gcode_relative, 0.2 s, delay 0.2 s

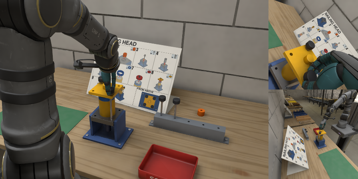R 461 78 220, -1 -1 -100, 96 27 -1, 21, tips 14 24 104, 20 57 105, 5 57 105. Base. Camera -174 -268 605, 82 33 -47, 38 -92 0

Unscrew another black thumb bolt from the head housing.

G91 G1 X0.2 Y0.8 Z0.6 A0.1 B-0.1 C19.0 S6.0
